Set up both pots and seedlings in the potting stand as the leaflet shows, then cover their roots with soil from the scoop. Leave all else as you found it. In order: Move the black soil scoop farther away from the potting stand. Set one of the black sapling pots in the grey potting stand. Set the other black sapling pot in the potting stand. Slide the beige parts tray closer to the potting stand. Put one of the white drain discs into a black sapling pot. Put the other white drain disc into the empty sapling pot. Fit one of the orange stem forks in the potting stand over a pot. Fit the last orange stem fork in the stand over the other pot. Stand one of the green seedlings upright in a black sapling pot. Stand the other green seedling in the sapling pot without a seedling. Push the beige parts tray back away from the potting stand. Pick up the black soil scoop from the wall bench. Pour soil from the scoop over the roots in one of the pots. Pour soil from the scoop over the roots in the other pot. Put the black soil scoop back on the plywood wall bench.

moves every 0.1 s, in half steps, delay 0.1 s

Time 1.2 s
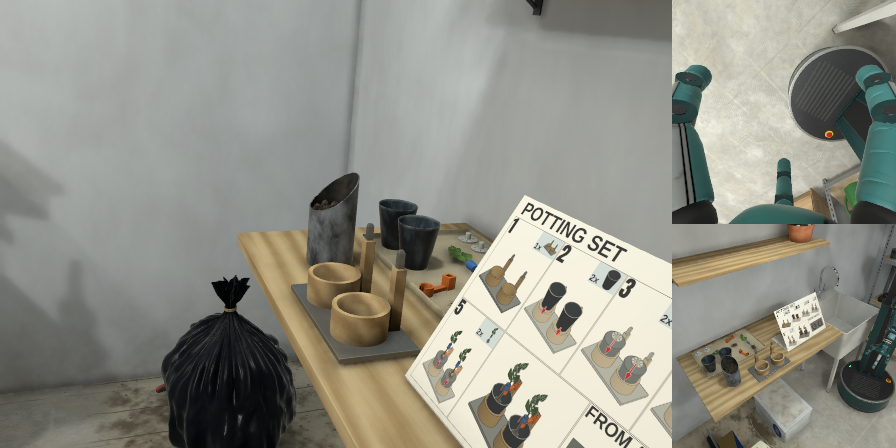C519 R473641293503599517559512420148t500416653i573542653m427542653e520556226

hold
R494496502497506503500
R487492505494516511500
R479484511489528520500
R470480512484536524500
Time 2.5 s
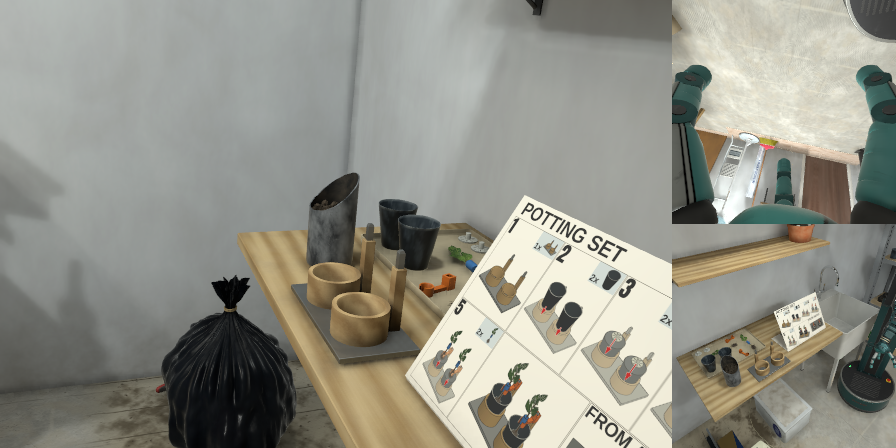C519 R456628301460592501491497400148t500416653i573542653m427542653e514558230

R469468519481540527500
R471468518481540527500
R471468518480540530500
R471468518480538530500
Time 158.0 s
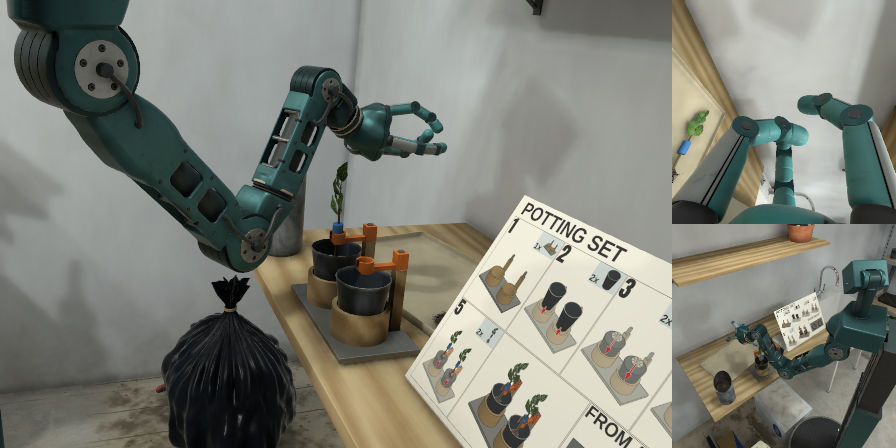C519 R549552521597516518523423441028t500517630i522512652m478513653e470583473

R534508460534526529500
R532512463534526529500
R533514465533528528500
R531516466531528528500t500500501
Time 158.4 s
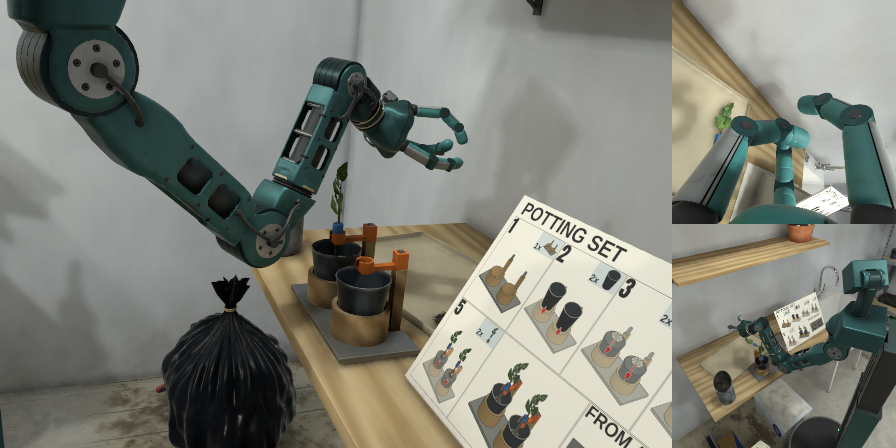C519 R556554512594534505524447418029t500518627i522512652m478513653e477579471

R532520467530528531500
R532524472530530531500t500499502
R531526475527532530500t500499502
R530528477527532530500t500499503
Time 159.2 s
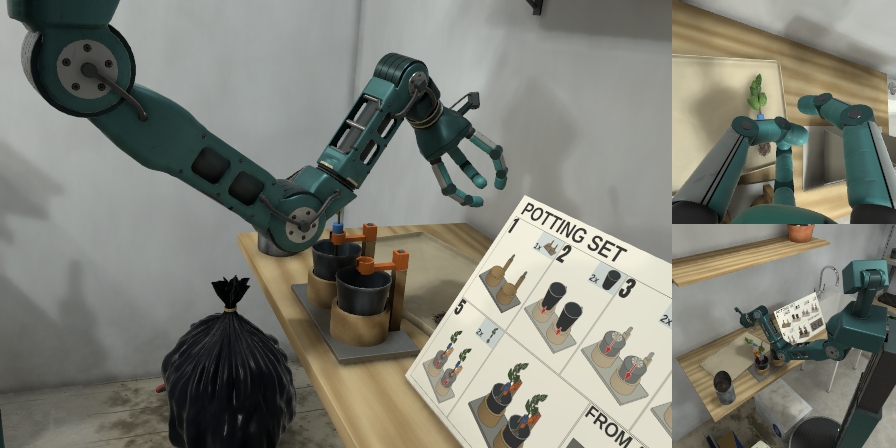C519 R568566500567574490493492401028t500517629i522512652m478513653e489570466

R521540489522534532500
R518540491520534533500
R517540493519534531500t500500498
R517542493519534531500
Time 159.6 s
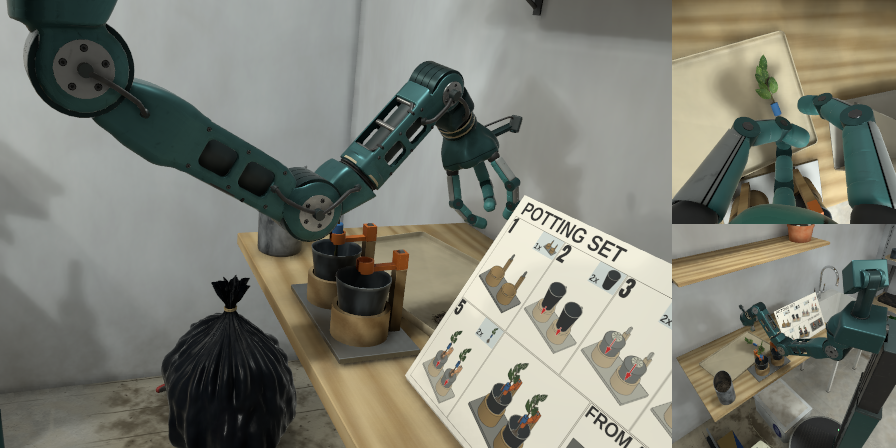C519 R572576498544589489468503405029t500518628i522512652m478513653e495565464

R512542493517536532500
R508542493517536532500t500500498
R506542493517536530500
R505546496513534527500
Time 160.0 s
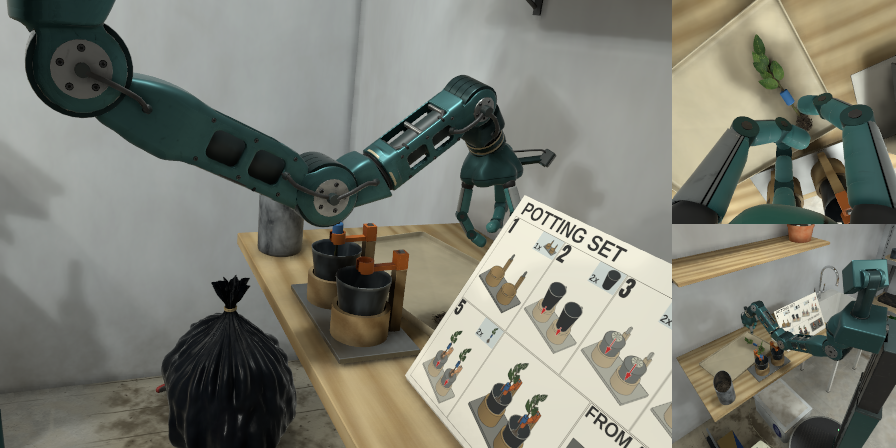C519 R574585496518598493443505418029t500518625i522512652m478513653e500559462

R503550497509528522500
R501552497506516515500
R499548498504506505500t500500501
R500528500502502499500
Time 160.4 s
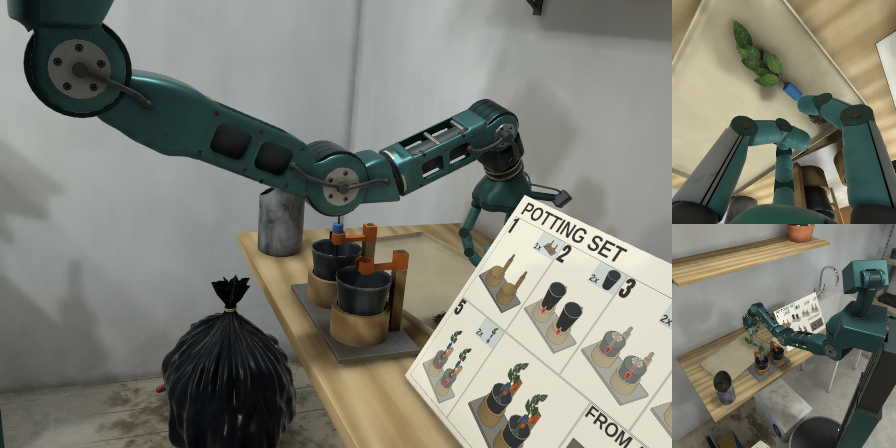C519 R575596496500600499427499431029t500518624i522512652m478513653e502555460

R500510500t500500502
hold
Rt500499502
R500502500t500499502
R500518500t500499503
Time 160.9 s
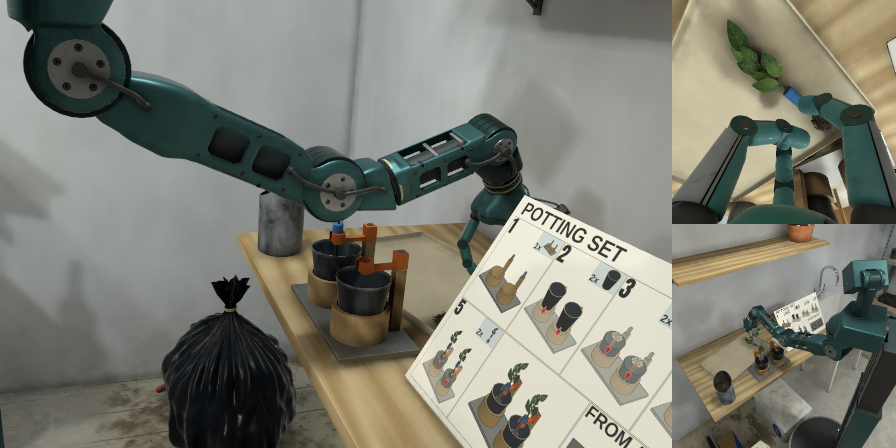C519 R575600495500600500427500432029t500518626i522512652m478513653e502557460

R500536500t500499503
R500542500500502500500t500499503
R500540500t500500501
R500536500t500501497
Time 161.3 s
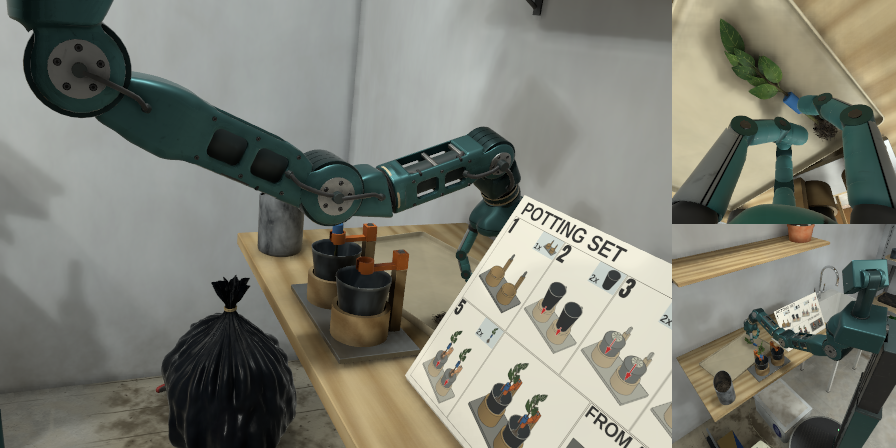C519 R575606495500600500426500433028t500517630i522512652m478513653e501558460

R500532500t500501497
R500528500t500501497
R500526500
R500516500
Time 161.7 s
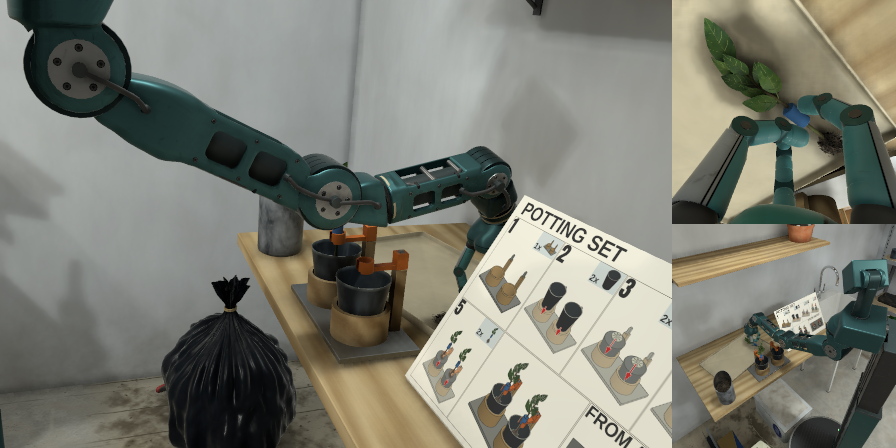C519 R575613495500600499426500433029t500518628i522512652m478513653e500559460

hold
Rt500499501
Rt500499502
Rt500499502i494496501m507496500
Rt500500503m506496501
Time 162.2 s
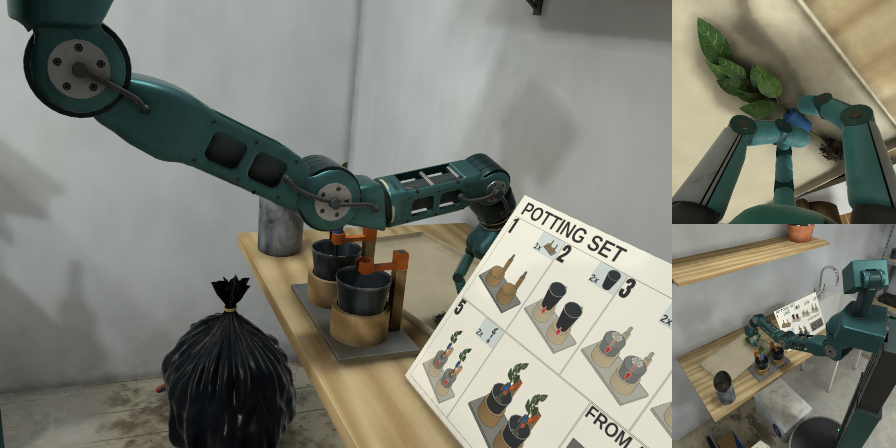C519 R575615495500600500426500433028t500517628i522512652m478513653e500560459

Rt500500502i494496501m507496501
Rt500501498i493496499m507496499
Ri492495498m508495498
Ri491495498m511494496
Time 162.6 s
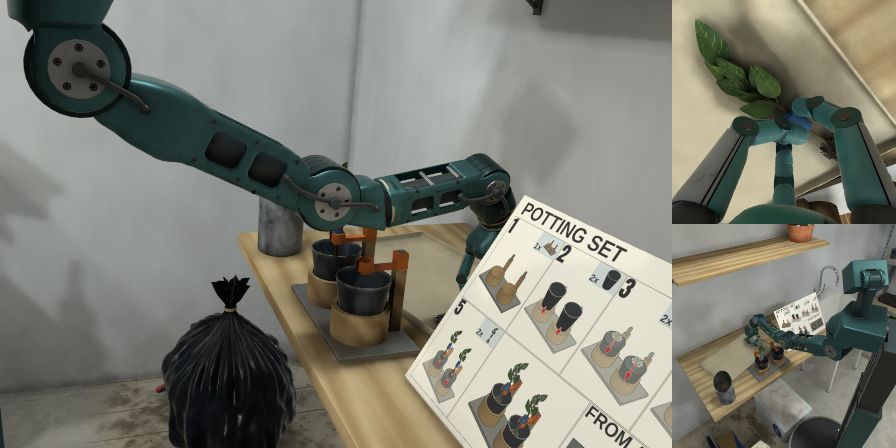C519 R575615495500600500426500433019t500517630i516509654m484509654e500560459

Ri491495498
Rt500499501i490494497
Rm509495496
Rt500499502
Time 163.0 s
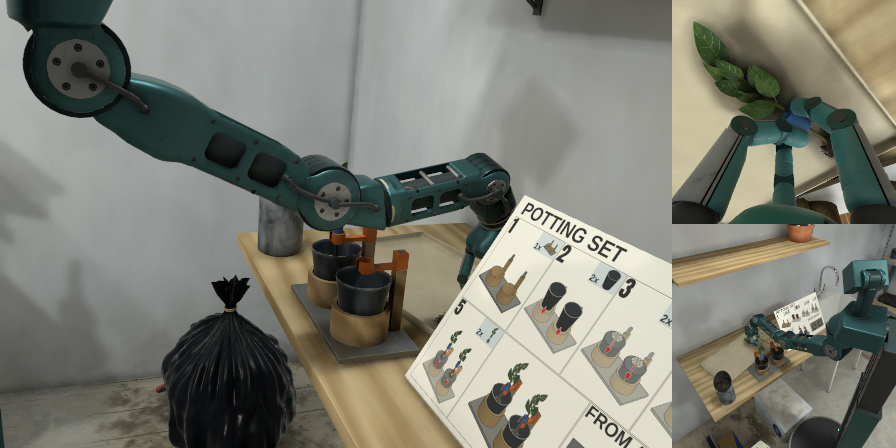C519 R575615495500600500426500433018t500518628i515509655m486508655e500560459

hold
hold
R500478500
R498454501502500499500
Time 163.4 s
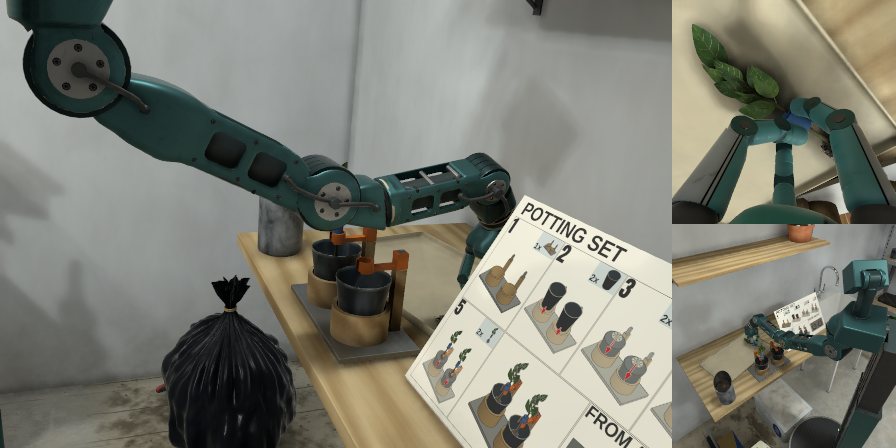C519 R575615495500600500426500433017t500517630i515508655m485508655e500560459

R495440504506496500500
R488446507513492501500
R480468508527486498500
R471494508539482495500
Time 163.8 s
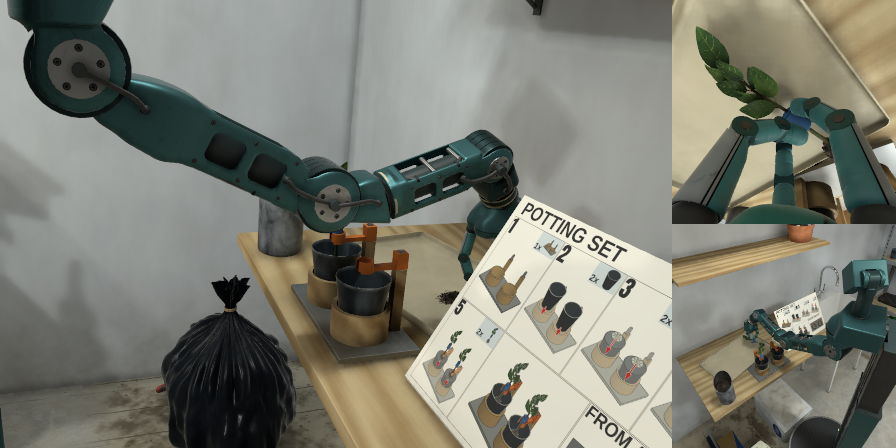C519 R573604497500600505428504431017t500517630i514508656m485508655e500561458

R470500501544480491500
R473492492544482486500
R474478483544484482500
R474468478545486477500
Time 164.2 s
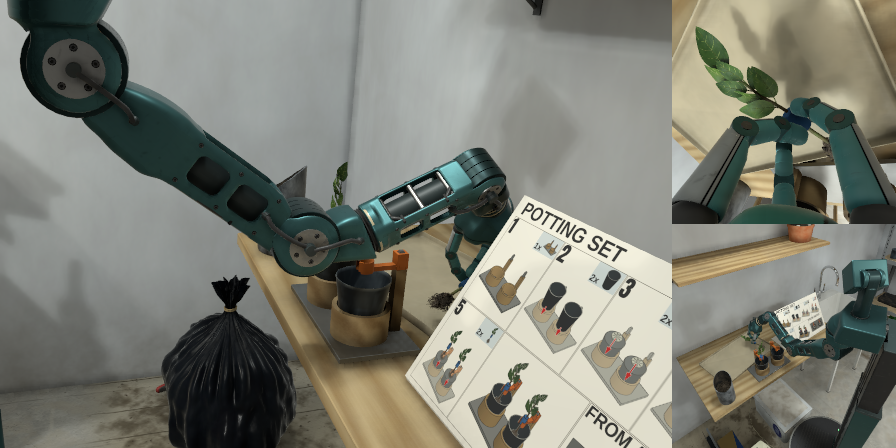C519 R568602498505594534439530427017t500517630i514508656m485508655e493575449

R470456475543488474500
R465446478541486473500
R453440480540484471500
R442438485539484469500
